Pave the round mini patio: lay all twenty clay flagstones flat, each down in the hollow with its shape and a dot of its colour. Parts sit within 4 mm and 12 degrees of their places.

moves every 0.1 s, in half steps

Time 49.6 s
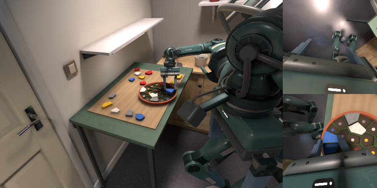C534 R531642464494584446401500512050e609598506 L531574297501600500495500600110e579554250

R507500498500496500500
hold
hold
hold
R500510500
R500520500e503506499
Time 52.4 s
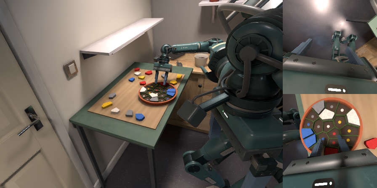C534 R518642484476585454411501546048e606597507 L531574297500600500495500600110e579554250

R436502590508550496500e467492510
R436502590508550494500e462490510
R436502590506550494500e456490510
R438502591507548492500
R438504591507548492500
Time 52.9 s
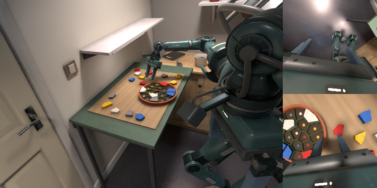C534 R500643510464590475443501582048e595594510 L531574297500600500495500600110e579554250

R441506589508548490500
R445506584508546490500
R454504571506540489500
R464504555505530491500
R476502538505520493500
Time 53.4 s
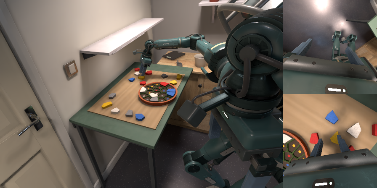C534 R488644528467594491475500597048e579589510 L531574297500600500495500600110e579554250

R486502523501512496500
R494500511501506498500
R498502506
R497500501
hold
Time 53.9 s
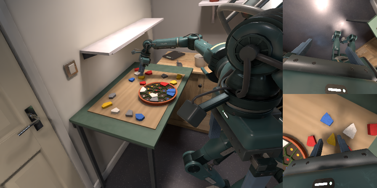C534 R486644531468594493479500598048e575588510 L531574297500600500495500600110e579554250

hold
R500500500500502500500
hold
hold
R500516500
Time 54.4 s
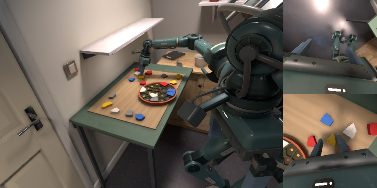C534 R486645531467594494480500598048e575588510 L531574297500600500495500600110e579554250

R500532500
R500536500
R500528500
R500518500
R502512501500500500493
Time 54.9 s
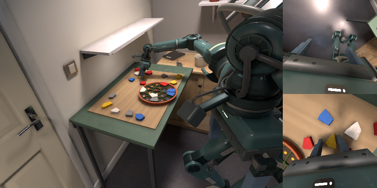C534 R486652531468594493480500598047e574588510 L531574297500600500495500600110e579554250

R502508501
R500504500500500500493
R500502500
R500500500500500500493
hold
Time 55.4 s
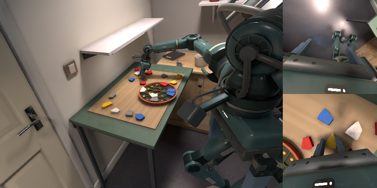C534 R486653531468594493479500598034e574588510 L531574297500600500495500600110e579554250

R500500500
R500498500
R500486500500500500493
R501472496500500500504
R512462485500502500500
R523460470500506500500
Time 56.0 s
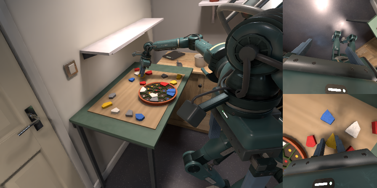C534 R488647529468594494481500598033e576588510 L531574297501600500495500600110e579554250

R538462454500508500500
R547470438500510500500e562518499
R555484428500512500500e569524497
R557496423498514499500
R559504423498514499500
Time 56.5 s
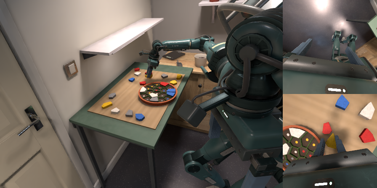C534 R501642511467594498492499600033e593593510 L531574297501600500495500600110e579553250

R555504428498512499500
R547504440498510499500
R536504453498508499500
R524504468500506500500
R515502482
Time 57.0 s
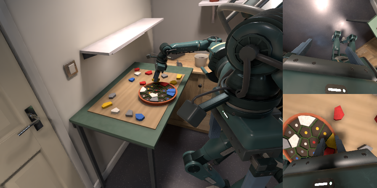C534 R511643499466594501500499600033e604594508 L531574297501600500495500600110e579553250

R508500490
Re503508499
hold
R500500500
hold
hold
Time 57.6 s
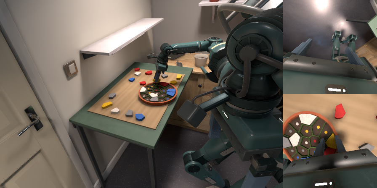C534 R511643498466594500499499600033e604595507 L531574297500600500495500600110e579554250

R500510500500502500500
R500520500
R500524500
R500522500
R500518500
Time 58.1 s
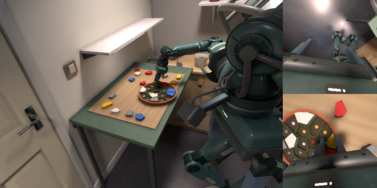C534 R512648498466594501500499600033e604595507 L531574297500600500495500600110e579554250

R500510500
R500504500
R500502500500500500510
R500502500500500500505
hold
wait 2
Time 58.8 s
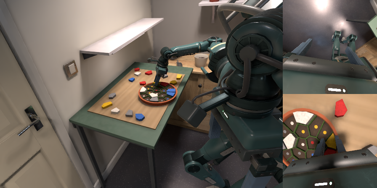C534 R511648498466594501500499600036e604595507 L531574297500600500495500600110e579554250

hold
hold
hold
hold
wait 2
R500482500
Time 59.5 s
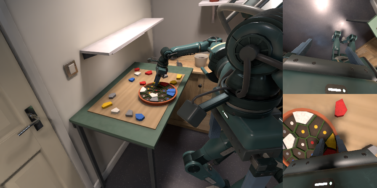C534 R511649498466594501500499600039e604595507 L531574297500600500495500600110e579554250

R504466501
R518468510499502497500
R536482523499502496537e531510490
R561494538500502494500e553516481
R580500550500502489500e562516475
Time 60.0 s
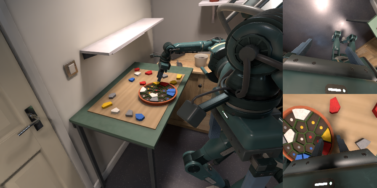C534 R519643502469595501502499600048e611597505 L531574297501600500495500600110e579554250

R594504557500504483500e561510473
R598504558499504478500
R600506559499504474500
R597506556499504472500e529488485
R581506548500504475500
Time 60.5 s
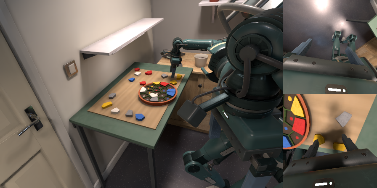C534 R544644517488599501505500600075e624596499 L531574297501600500495500600110e579553250

R564506535499502478500
R543504524500502483500
R526502516500500489500
R512502508500500494500
hold
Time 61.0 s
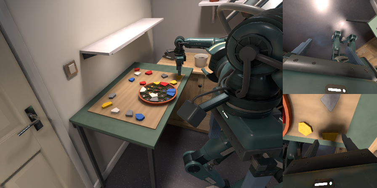C534 R555645523500600500506500600075e625593498 L531574297501600500495500600110e579553250

R502500501
hold
hold
hold
R500516500
R500532500e501512498
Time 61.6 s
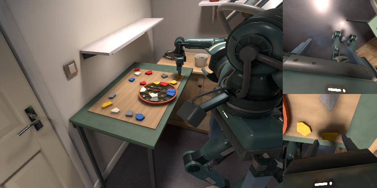C534 R555647523501600500506500600075e625593498 L531574297500600500495500600110e579553250

R500536500e503508499
R500528500e500504500
R500520500e500502500 L500500500
R500512500500500500493e500500500
R500508500e500500500
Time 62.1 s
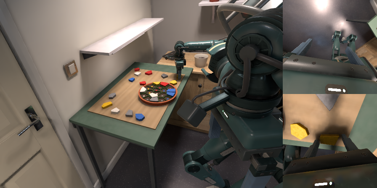C534 R555653523501600500506500600070e625595498 L531574297500600500495500600110e579554250

Re500500500
R500500500500500500493
hold
R500500500500500500493
hold
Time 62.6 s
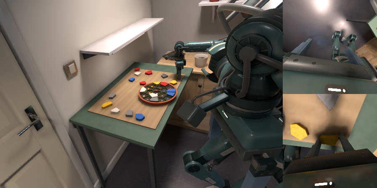C534 R555653523501600500506500600062e625595498 L531574297501600500495500600110e579554250

hold
hold
R500486500
R496472499500498500500
R482464490500488500500
R463462478500476500500e473498516
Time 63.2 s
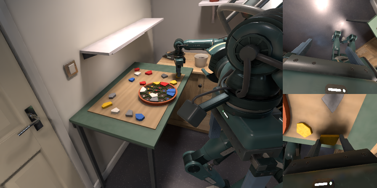C534 R553647522501600500501500600061e624593499 L531574297500600500495500600110e579554250

R440464466500462500500e453498526
R422470456500450500500e438498531
R410482449500442500500
R406494448500440500500
R405500445500440500500
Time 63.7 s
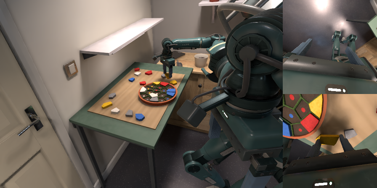C534 R531642510502600501454500589061e608592507 L531574297500600500495500600110e579553250

R405502445499440502500
R407502446499440502500
R412502450500442500500
R424502456500452500500
R442502467500462500500
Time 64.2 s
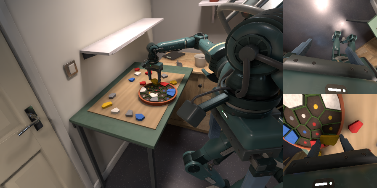C534 R509643497502600501418501557061e584588511 L531574297501600500495500600110e579553250

R461502480499476502500
R477500488499486502500
R489500494500492500500
R495500496500496500500
hold
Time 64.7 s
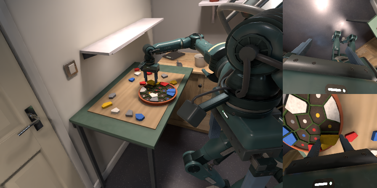C534 R504643495501600501412500548061e577588510 L531574297500600500495500600110e579553250

hold
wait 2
R502510501
R502520501
R500524500
R497520501
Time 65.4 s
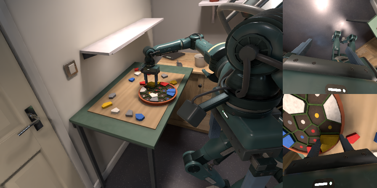C534 R504647495501600501412500548061e577588510 L531574297501600500495500600110e579553250

R499514502
R500510500
R500506500
R500504500500498500510
R500502500500498500505
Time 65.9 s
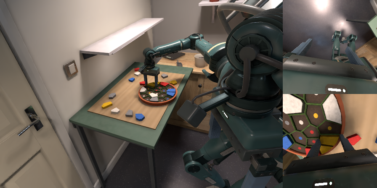C534 R504649495501600501412500547063e577588510 L531574297500600500495500600110e579553250

R500502500500500500500
R500500500
hold
hold
hold
hold
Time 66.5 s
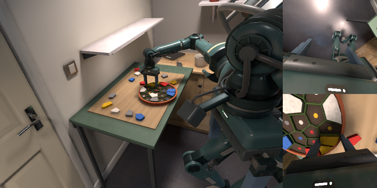C534 R504649495501600501412500547066e577588510 L531574297500600500495500600110e579553250

R500482500
R499466502497502501500
R493468513494512504500
R486480529489524507493
R477492547483540513500
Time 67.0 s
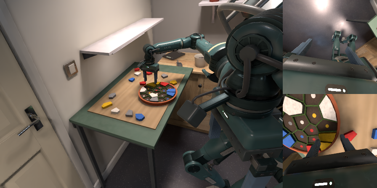C534 R503644498498600497416500555061e578588510 L531574297500600500495500600110e579553250

R469496563479552518500
R465498575479558522500
R462500578481562523500
R461500582486564523500
R462500584490564522500e502506501
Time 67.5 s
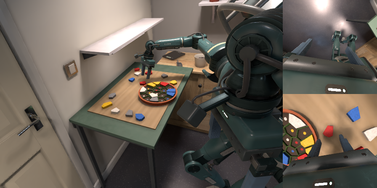C534 R494643516475596487455500589059e582588511 L531574297500600500495500600110e579553250

R461500586495564520500e498506499
R463500587498564518500
R464500585499562515500
R469504582500558511500
R473504569501550509500
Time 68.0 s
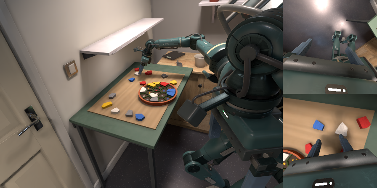C534 R485643537458591502505500600059e578588510 L531574297500600500495500600110e579554250

R481502555502540505500
R487502536503526503500
R492502523502516501500
R496502511
R496500505502504501500
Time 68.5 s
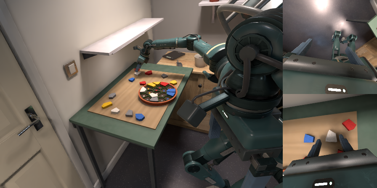C534 R481644548458589515532500595059e573589510 L531574297500600500495500600110e579554250

hold
R500500500500500500500
hold
hold
R501516498
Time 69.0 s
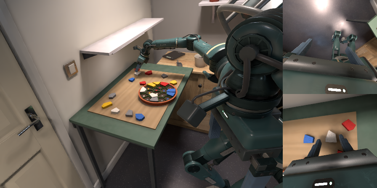C534 R481644548457589515532499595059e573589510 L531574297500600500495500600110e579554250

R501532498
R500536500
R500528500
R500520500
R500514500500500500493
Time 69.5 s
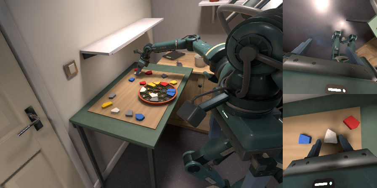C534 R481651548457589515532499595059e573589510 L531574297500600500495500600110e579554250

hold
R500502500
R500502500500500500493
hold
R500500500500500500493
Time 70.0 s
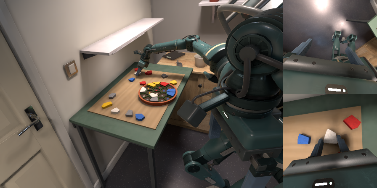C534 R481652548457589515532499595046e572589510 L531574297500600500495500600110e579554250

hold
hold
hold
R500486500
R501472496
R503462480500504500500
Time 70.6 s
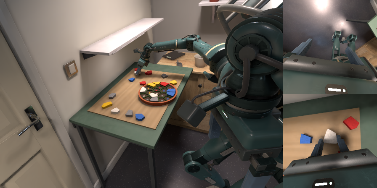C534 R481650548457589515532499595045e573589510 L531574297501600500495500600110e579554250

R506460458500506500500
R509462433500510500500
R510468412500514500500
R511482398500516500500
R513494392498518499500
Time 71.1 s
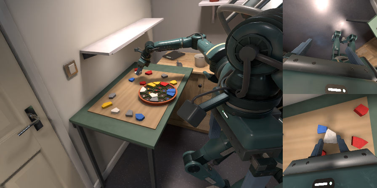C534 R484641526459589521543499590045e581588511 L531574297501600500495500600110e579554250

R513502390498518499500
R515502391498518499500
R515502391500516500500
R513502390500516500500
R513502390498518499500
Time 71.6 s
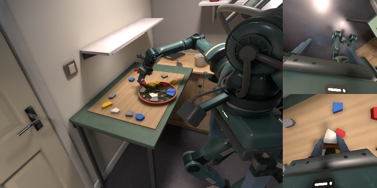C534 R487641498462589527557499582045e579588511 L531574297501600500495500600110e579554250

R513502390498518499500
R513504392500518500500
R513504398500516500500e430504488
R511504415498514499500e436500488
R509502433498512499500e446498485
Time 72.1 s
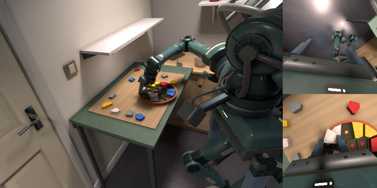C534 R491642472467589532568499573045e564589508 L531574297501600500495500600110e579554250

R505502455500508500500
R503500473500504500500
R502500488
R500500494
hold
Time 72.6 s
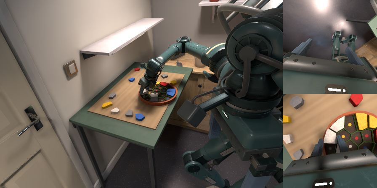C534 R491642467467589533570499571045e558589506 L531574297500600500495500600110e579554250

R501500498
hold
hold
R499510502
R500520500
